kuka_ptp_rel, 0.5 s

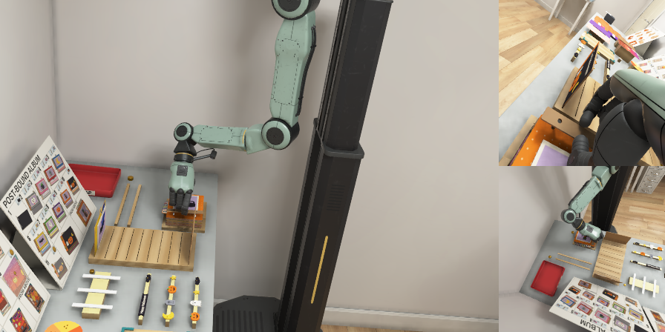R joints 26 -8 86 40 -97 -114, 340 18 62, -2 12 -99, 6 99 12, 6, tips 22 37 129, 25 71 131, 8 54 76, -14 52 68. Torso joints 826. Base. Camera 316 1598 1071, -9 -88 -46, -99 4 12

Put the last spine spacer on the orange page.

PTP_REL {A1 0.02, A2 0.38, A3 -1.75, A4 0.18, A5 1.28, A6 -0.47}
GRIP(0.0)
